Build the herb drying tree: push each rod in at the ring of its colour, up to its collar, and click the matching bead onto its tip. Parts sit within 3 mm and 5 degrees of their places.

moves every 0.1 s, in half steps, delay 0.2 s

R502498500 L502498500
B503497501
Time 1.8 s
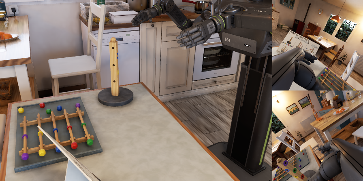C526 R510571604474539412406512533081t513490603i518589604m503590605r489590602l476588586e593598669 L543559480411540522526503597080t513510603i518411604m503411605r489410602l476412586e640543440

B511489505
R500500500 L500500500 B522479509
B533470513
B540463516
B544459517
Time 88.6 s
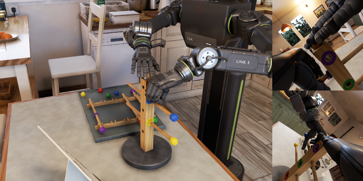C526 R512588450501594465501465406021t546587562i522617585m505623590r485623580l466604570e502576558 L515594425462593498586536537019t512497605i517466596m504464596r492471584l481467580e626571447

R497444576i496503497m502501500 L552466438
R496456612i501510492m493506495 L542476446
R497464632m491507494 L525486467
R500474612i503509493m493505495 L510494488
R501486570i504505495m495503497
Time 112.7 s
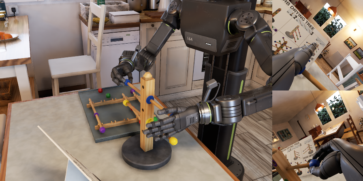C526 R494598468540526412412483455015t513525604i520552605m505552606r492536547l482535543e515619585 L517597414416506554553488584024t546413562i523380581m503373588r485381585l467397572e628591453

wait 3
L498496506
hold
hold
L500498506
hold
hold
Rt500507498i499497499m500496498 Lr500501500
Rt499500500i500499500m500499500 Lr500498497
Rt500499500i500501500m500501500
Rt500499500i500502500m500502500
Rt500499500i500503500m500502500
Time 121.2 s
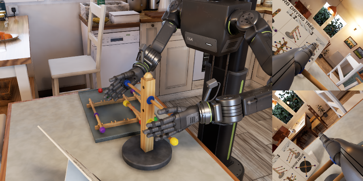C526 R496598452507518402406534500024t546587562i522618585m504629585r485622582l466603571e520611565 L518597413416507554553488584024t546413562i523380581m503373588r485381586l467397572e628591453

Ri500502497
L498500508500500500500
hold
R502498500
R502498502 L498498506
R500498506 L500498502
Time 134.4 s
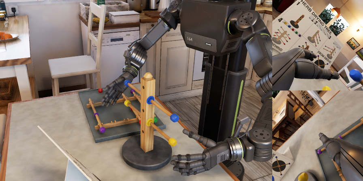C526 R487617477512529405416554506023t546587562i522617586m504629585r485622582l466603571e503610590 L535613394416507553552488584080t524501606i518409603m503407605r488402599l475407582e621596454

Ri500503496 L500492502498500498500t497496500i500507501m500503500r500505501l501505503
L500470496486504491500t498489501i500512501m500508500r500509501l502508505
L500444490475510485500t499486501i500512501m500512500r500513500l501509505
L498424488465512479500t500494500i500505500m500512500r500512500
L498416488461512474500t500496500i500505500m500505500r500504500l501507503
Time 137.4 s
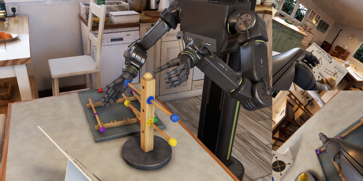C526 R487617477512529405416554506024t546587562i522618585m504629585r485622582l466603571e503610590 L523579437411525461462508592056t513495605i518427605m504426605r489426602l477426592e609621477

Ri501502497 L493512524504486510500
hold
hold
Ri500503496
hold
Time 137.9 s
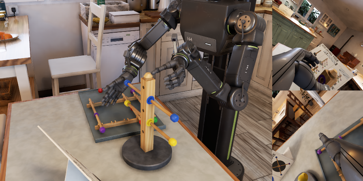C526 R487617477512529405416554506023t546587562i522618585m504629585r485622582l466603571e503610590 L522582442415519451451501587056t513495605i518427605m504426605r489426602l477426592e601627490

hold
hold
hold
L500500500
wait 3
L478504489t500497500i500504500m500504500r500504500l500502500
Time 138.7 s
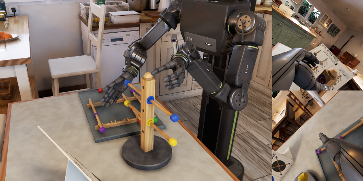C526 R487617477512529405416554506024t546587562i522618585m504629585r485622582l466603571e503610590 L522582441415519451451501587056t513495605i518427605m504426605r489426602l477426592e601627490

L457508476500498500500t500496500i500505500m500505500r500505500l500503500
Ri500499500 L449510472t500496500m500505500r500505500l500503500
Ri500502497 L457508478i500501500m500501500l499500499
L474504487t500493500i500504500m500502500l499499498
Lt500499500i500501500m500501500l499497498
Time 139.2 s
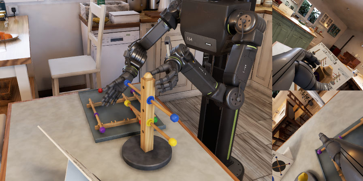C526 R487617477512529405416554506023t546587562i522617586m504629585r485622582l466603571e503610590 L514584437415519451450501586047t513491605i518431605m504431605r489431602l478432593e596625489

Lt500494500i500504500m500503500l500498498
R502498502 Lt500502500i500499500m500501500
hold
Lt500498500i500503500m500503500r500503500l500503500
Lt500491500i500509500m500508500r500508500l500509500
Lt500488500i500512500m500512500r500512500l500513500
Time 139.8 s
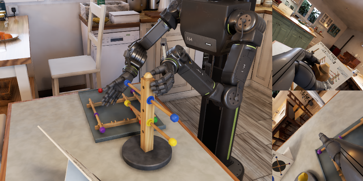C526 R487617477512529405416554506024t546587562i522618585m504629585r485622582l466603571e503610590 L513584436415519451450501587043t513488605i517433605m504433605r489432602l477430591e595624489

Lt500488500i500512500m500512500r500512500l500512500
Lt500494500i500501500m500504500r500509500l500510500
Lt501486496i500506498m500502498r500502499l500502500
Lt503472490i500512496m500504497r501504499
Lt504463483i499518493m500508496r501506498
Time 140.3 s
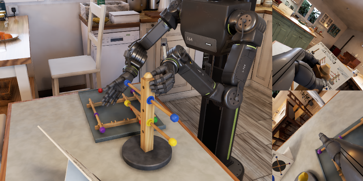C526 R488617477512529405416554506024t546587562i522618585m504629585r485622582l466603571e503610590 L513584436415519451450501587028t513482606i518441606m504441606r489442603l477444592e595624489

Lt504466485i499518494r501505498l500502500
Ri500499500 Lt504465484i499521493m500512496r500506498
Ri501502497
Lr500505499l501503500
hold
Ri500503496
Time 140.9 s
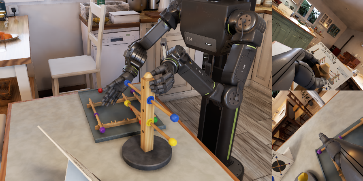C526 R487617477512529405416554506024t546587562i522618585m504629585r485622582l466603571e503610590 L513584436415519451450501587026t513480605i517441605m503441605r489441602l477442592e595624489

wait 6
L502496502
L502486502
L502472502
L502464502500504502500e489486484
L502462504500508502500
Ri500499500 L506468504500514502500
Ri500502497 L508472504500518502500e508500496
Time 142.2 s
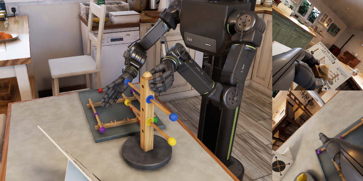C526 R487617476512529405416554506024t546587562i522618585m504629585r485622582l466603571e503610590 L512581436414520453452500588026t510480604i516442605m502441605r489441602l475442592e594623487

L508480502498524502500e514506503
L506486502498530500500
L506490500498536500500
L506490498500540500500
L506490496500542502500
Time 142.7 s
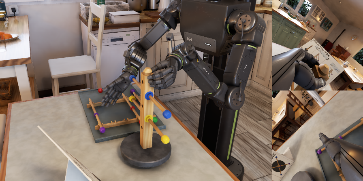C526 R487617477512529405416554506023t546587562i522618585m504629585r485622582l466603571e503610590 L512579436407520470469500595026t510480604i516442605m502441605r489441603l475442592e599623485

L506490498500544502500
L504490498498544502500e560474444
L504490498498544500500e562468442
L504490496498544500500e560460440
L504490496500544500500e556454442
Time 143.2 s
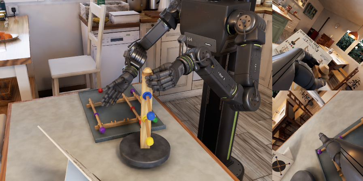C526 R487617477512529405416554506024t546587562i522618585m504629585r485622582l466603571e503610590 L512579435402520502502500600026t509480604i516442605m502441605r489441603l475442592e611620475

L504490496500544500500e554448442
L504490498500544500500e550442442
L504488496500544500500e544436444
L504488496500542500500e536432447
L502488494500542502500e524436455
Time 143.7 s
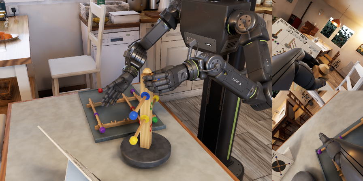C526 R487617477512529405416554506024t546587562i522618585m504629585r485622582l466603571e503610590 L512579435408520534535500594026t510480604i516442605m502441605r489441603l475442592e623609463

Ri500499500 L502490492500542502500
Ri500502497 L502488492500542502500
L502488494500542500500
Ri501504495 L500486498500540500500
L500488500500536502500
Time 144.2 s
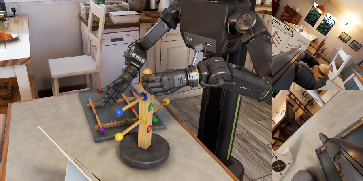C526 R487617477512529405416554506023t546587562i522617585m504629585r485622582l466603571e503610590 L512579434424520562563500578026t509480604i516442605m502441605r489441603l475442592e624599457

L500488502500530502500
L500488504500524502500
Ri500499500 L502488504500520500500
Ri500502497 L502488506500514502500
L502488504500508502500
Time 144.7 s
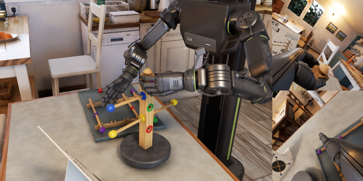C526 R487617477512529405416554506023t546587562i522618585m504629585r485622582l466603571e503610590 L512579434440520577579500562026t510480604i516442605m502441605r489441603l475442592e615598456

hold
L504490504
hold
hold
hold
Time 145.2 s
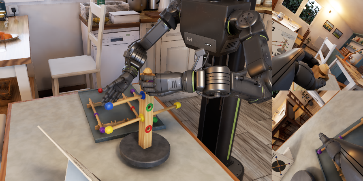C526 R487617477512529405416554506024t546587562i522618585m504629585r485622582l466603571e503610590 L512579434442519579581500559026t510480604i516442605m502441605r489441603l475442592e613597456

hold
L504488506
L504488508
hold
hold
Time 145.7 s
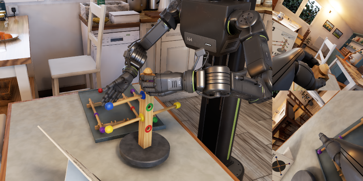C526 R487617477512529405416554506024t546587562i522618585m504629585r485622582l466603571e503610590 L512579434442519579581500559026t509480604i516442605m502441605r489441603l475442592e613598456

hold
Ri500499500 L504498506500498498500
Ri500502497 L504508506500498494500
L504514506
L504514504
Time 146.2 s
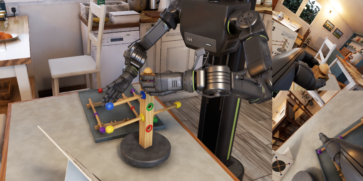C526 R487617477512529405416554506023t546587562i522616586m504629585r485622582l466603571e503610590 L512580435442520579580499559026t509480604i516442605m502441605r489440603l475442592e614598456

L504506504
hold
hold
hold
L502498504t505472490i501515495m501508497r501504499l501502500
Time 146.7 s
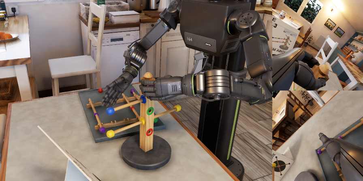C526 R487617477512529405416554506024t546587562i522618585m504629585r485622582l466603571e503610590 L512583435442521579580498560026t510480604i516442605m502441605r489440603l476442592e614599456

Lt501490498i500505499m500503499r500502500l500501500
Lt500501500i500499500m500499500r500499500l500499500
L504496504t500501500i499499500m500499500r500499500l500498500
Lt500502500i500498500m500498500r500498500l500498500
Li500498500m500498500r500498500l500497500
Lt501506500i500495500m500495500r500495499l501493500
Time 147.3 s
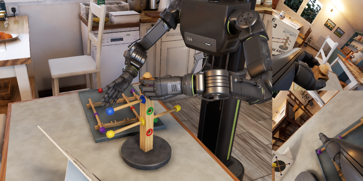C526 R487617477512529405416554506024t546587562i522618585m504629585r485622582l466603571e503610590 L512582435442520579580498560030t509482605i516439606m502439606r489439603l475441592e614599456

Lt502510499i501489499m501490499r500490499l501489500
Lt503512500i501487500m501488500r500488499l501487499
Ri500499500 Li501492500m501492500r501492500l501490499
Ri500502497 Lm500497500l501495499
Lt501501500
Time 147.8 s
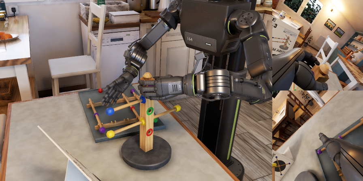C526 R487617477512529405416554506024t546587562i522618584m504629585r485622582l466603571e503610590 L513583435442521579580498560053t511493604i517427605m503427605r489427602l476427592e614599456

hold
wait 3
L504496498
L521486477
L540474451
L553464432
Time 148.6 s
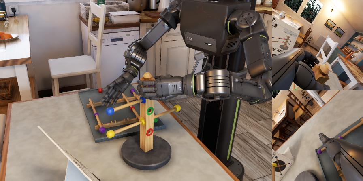C526 R487617477512529405416554506024t546587562i522618585m504629585r485622582l466603571e503610590 L513582434442521579580498560056t513495604i517426605m503426605r490426602l477425591e614598456

L555464430
L538474453
L521486479
hold
Ri500499500
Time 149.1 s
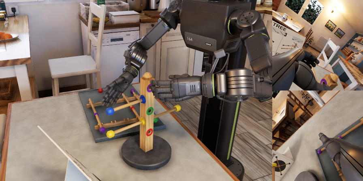C526 R487617477512529405416554506024t546587562i522618585m504629585r485622582l466603571e503610590 L523577421442521579580498560056t513495604i517426605m503426605r490426602l477424591e615593453

Ri501502497
hold
hold
Ri500503496 L498498502
L498500500
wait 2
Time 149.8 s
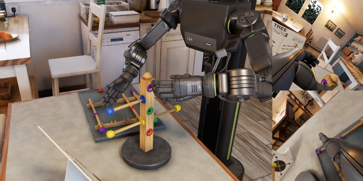C526 R487617477512529405416554506023t546587562i522618585m504629585r485622582l466603571e503610590 L523577421442521579580498560056t513495604i517426605m503426605r490426602l477424591e615592453

hold
Lt500498500i500506500m500506500r500506500l499502500
Li501512500m500509501r499512500l497511502
Li502511501m500511500r498513499l498514502
Li501514498m500514497r499514498l499514502
Li500514497m500514496r500514497l501513500
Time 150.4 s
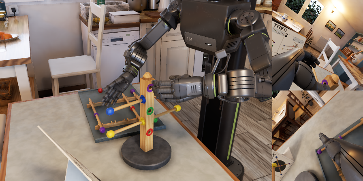C526 R487617477512529405416554506024t546587562i522618585m504629585r485622582l466603571e503610590 L522577421442521579580498560048t513494604i518434606m503433606r489433602l475431593e615592453

Li499514497m501513496r501513496l502513499
Li499513495m501511496r501513495l503512498
Li499512495m501510496r502512494l504511497
Ri500499500 Li499512495m500510496r502511493l504510497
Ri500502497 Li499510496m500509497r502511493l503507497
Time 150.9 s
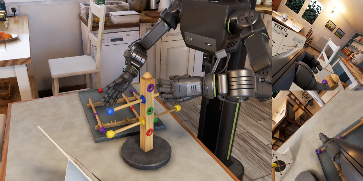C526 R487617477512529405416554506024t546587562i522618584m504629585r485622582l466603571e503610590 L522577421442521579580498560027t513493604i518454601m504452600r489454597l477451592e615592453

Li500507497m500508497r501510492l502505497
Li500504498r501509492l502503497
Ll502503497
R502496502500498502500 L502498512498500500500l502503497
R504482496502490512500 L508504548490500498500r500501499l501502497e538512503
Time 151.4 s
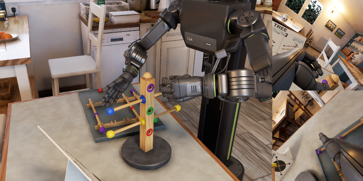C526 R487617477512529405416554506023t546587562i522618585m504629585r485622582l466603571e503610590 L522577421442521579580498560015t513493604i517466596m504464596r492469585l481461587e615592453

R510466490505480522500 L515512591480500495500l501502497
R515456487507474530500 L519518625472500495500l501502497
R517452487509470532500 L521522637470502495500l502502497
R515454485509470532500 L519526639468504495500l501502497
R513454484509470532500 L515530637468504495500
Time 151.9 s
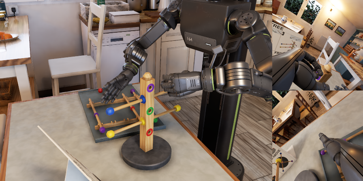C526 R489612475519534408410543497024t546587562i522618585m504629585r485622582l466603571e499605588 L525579436442531575580503560015t513493604i517467596m504464596r492471584l482465583e629596455

R515458483509470532500 L509536636466504495500
R515458485509470532500e474452487 L505540634464502493500
R517460485509470532500e474450487 L499548632462504493500
R517460485509470532500i500499500 L493554628460504492500
R517464485509470532500i501502497 L483562621458504492500
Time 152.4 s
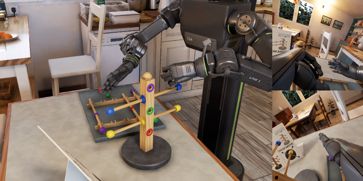C526 R493603471529546416405520478024t546587562i522618584m504629585r485622582l466603571e494596586 L527588465445552565581514557015t513493604i517467596m504464596r492471583l482466580e640595457

R517464483509470532500 L476566613454502492500
R517466485509470532500 L468574601454502492500
R517466485507468532500i500503496 L461578589454502490500
R519468485507468532500 L451586574454502490500
R519470483509470532500 L442592560452502490500
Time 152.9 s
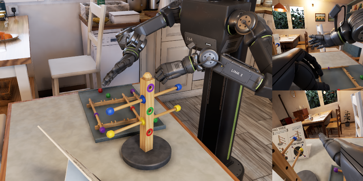C526 R497596467534560427410499457023t546587562i522618585m504629585r485622582l466603571e491586582 L522604489451574546583526549015t513493604i517467596m504464596r492471583l482466580e630608463

R517474483509470532500 L434598544452502492500
R519474483509470532500e495450480 L429602531454502492500
R519476483509470532500e497450480 L423604517456502492500
R521476483509470532500e499450478 L426600505458502492500
R519478483509470532500e501452480 L448570500470502495500
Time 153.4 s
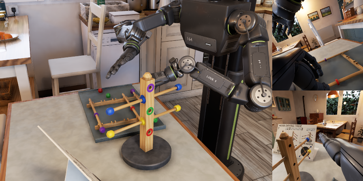C526 R500590463533572440425481436024t546587562i522618585m504629585r485622582l466603571e489576578 L508626499457588518586535537015t513493604i517467596m504464596r492471583l482466580e613619474

R519480483509470532500
R521480483507470532500 L494508498
R523482483507470532500
R521484483509470532500
R519486483509470532500i500499500
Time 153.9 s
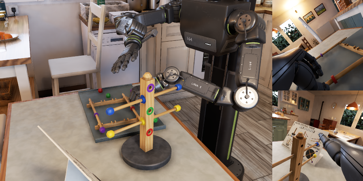C526 R504586459526583452448470420024t546587562i522618585m504629585r485622582l466603571e490566573 L500637498459591504588538530015t513493604i517467596m504464596r492471583l482466580e608621478

R521490483509470532500i500502497
R523490483507470532500
R523492485509470532500
R521494485509470532500
R521496485509470532500
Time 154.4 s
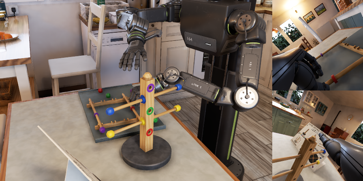C526 R508584455514591462476466409023t546587562i522617585m504629585r485622582l466603571e493559566 L500637498459591504588538530015t513493604i517467596m504464596r492471583l482466580e608621477

R519496485507472530500
R514496491505480522500
R508498496
R504498502500498504500
hold
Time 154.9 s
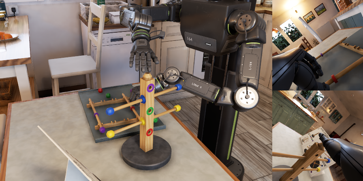C526 R511584452501595469502469405024t546587562i522618585m504629585r485622582l466603571e497556561 L500637498459591504588538530015t513493604i517467596m504464596r492471583l482466580e608621477

hold
R500498502
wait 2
L502500500
hold
Ri500499500
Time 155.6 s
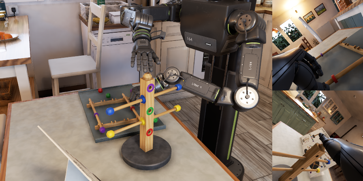C526 R511584452500595469502469405024t546587562i522618584m504629585r485622582l466603571e497556561 L500637498459591504588538530015t513493604i517467596m504464596r492471583l482466580e608621477

Ri501502497
L500498502
hold
R500508502i500503496 L496506502t500501500
R500524502e500510500 L486520503
R500536500e500516500 L482532503
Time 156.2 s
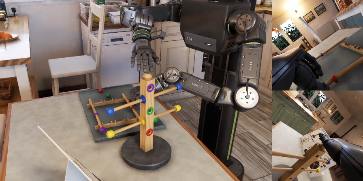C526 R511584452500595469502469405023t546587562i522618585m504629585r485622582l466603571e497556561 L500637498459591504588538530015t513493604i517467596m504464596r492471583l482466580e608621477

R500538502e500518500 L484536505
R500536502e500518498 L492530506
R498536502i499500499m500499501 L498520504
R498532502i498499501m501499502 L500510502
Ri497497503
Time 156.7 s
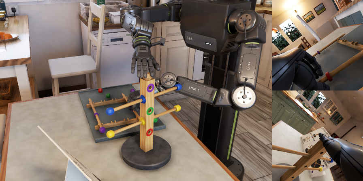C526 R512590452501594467502467406028t546587562i524623579m503633580r485622582l466603571e497559562 L497644499459591504588538530015t513494604i517467596m504464596r492471583l482466580e607622480

Ri496496504m502495507
Ri496496505
Ri496495505m502492511
Ri495494505m502491512
Ri495494506m502490513
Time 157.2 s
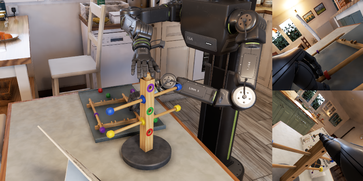C526 R511591452501594465502465406030t546587562i525624576m503636576r485622582l466603571e496560562 L497644499459591504588538530015t513494604i517467596m504464596r492471583l482466580e607622480

Ri494493506m502489515
Ri494492507m503488516 L500502498i500500499
Ri494493508m503487517
Ri494493508m503485518
Ri493493508m503484519
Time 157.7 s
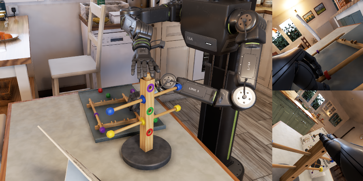C526 R511591452500594465502465406030t546587562i524623576m503636575r485622582l466603571e496560562 L497645499459591504588538530015t513494604i517467595m504464596r492471583l482466580e607622480

Ri493493509m503483520 Li500500501
Rm504483519
Ri493492509m504482520 Lt499491500
Ri492491510m504481520
Rm505481520 Lt499491500
Ri492491510m505479521 Lt500493500
Ri492493508m505479521 Lt500493500
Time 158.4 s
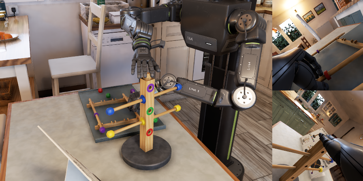C526 R512591451500593465503465407028t546587562i524622579m502633579r485622582l466603571e496560562 L497645499459591504588538530008t512487605i517467596m504464596r492471583l482466580e607622480

Ri491492508m506478521 Lt499495500
Ri491491509m506477522 Lt499494500i500501499
Rm506476522 Li500502498
Ri491491509m506475522 Lm500499500
Ri491491509m507474522 L498500500t499494500i499503498
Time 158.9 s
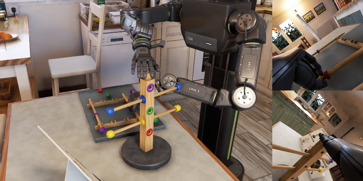C526 R512590451500593464502464407027t546587562i524622580m502632581r485622582l466603571e496560562 L497645499459591504588538530005t511483605i517466596m504464596r492471583l482466580e607622480

Ri490490509m507473523 Li500503498
hold
Rm508474521
Ri490491509
Ri489490509m509474521 L498498500
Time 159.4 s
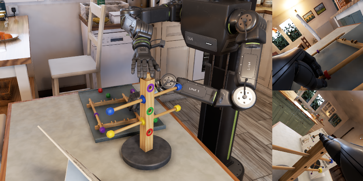C526 R512590451500593464502464407025t546587562i524620581m501630584r485622582l466603571e496560562 L497645498459591504588538530005t511483606i517467595m504463596r492471583l482466580e607622480

Ri489491509 L498488500
L500472500
Rm510475520 L504450500500500498500
L516436501500498494500
Ri488490508 L550446498500494488500
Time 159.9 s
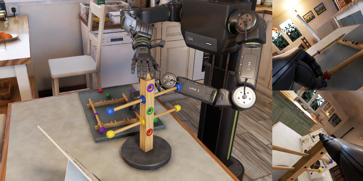C526 R512590451500593464502464407025t546587562i524621581m502629584r485622582l466603571e496560562 L497642498459591504588538530005t510483606i517467595m504463596r492471583l482466580e606621479

Rm511475520 L586470495503490480500
L612494492503488476500e563490470
Ri488491508m511476520 L623506489503488472500
L623510479503488472500
Ri487491508m512475520 L619508467501488474500
